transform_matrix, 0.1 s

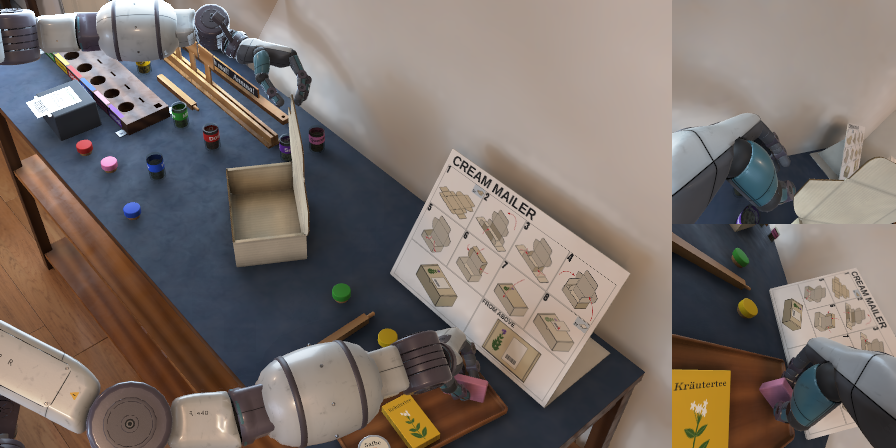R 960 -446 40, 39 -22 -90, 51 86 1, 14, tips 21 40 153, 29 76 155, 6 74 155. L 872 302 181, 0 -88 -47, -100 0 0, 24, tips 21 -36 153, 29 -80 154, 6 -80 154. Base. Camera 454 -1179 1324, 24 66 -71, 94 -34 0
right matrix: -0.767 0.512 0.385 0.960 0.463 0.859 -0.220 -0.446 -0.444 0.009 -0.896 0.040; gripper: 0.014; thumb: 0.021 0.040 0.153; index: 0.029 0.076 0.155; middle: 0.006 0.074 0.155
left matrix: 0.003 -1.000 0.003 0.872 -0.472 -0.004 -0.882 0.302 0.882 0.001 -0.472 0.181; gripper: 0.024; thumb: 0.021 -0.036 0.153; index: 0.029 -0.080 0.154; middle: 0.006 -0.080 0.154
base: 0.000 0.000 0.000

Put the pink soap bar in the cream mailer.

right matrix: -0.768 0.512 0.385 0.960 0.462 0.859 -0.221 -0.445 -0.443 0.008 -0.896 0.049; gripper: 0.000; thumb: 0.021 0.039 0.153; index: 0.029 0.074 0.155; middle: 0.006 0.069 0.155
left matrix: 0.004 -1.000 0.002 0.873 -0.472 -0.004 -0.882 0.303 0.882 0.002 -0.472 0.180; thumb: 0.021 -0.035 0.153
